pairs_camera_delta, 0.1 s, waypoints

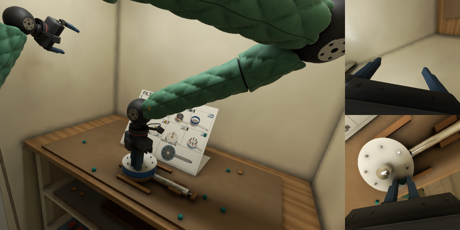R -134 184 694, -13 94 32, 69 31 -65, 24. L -463 -330 836, 25 -6 97, -67 71 22, 110. Base. Camera 486, 12 -94 -32

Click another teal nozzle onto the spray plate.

R: position x=-10 y=-16 z=-3 rotation rx=+0.2 ry=+0.1 rz=-0.2 grip=+6 | L: position x=+0 y=+0 z=+1
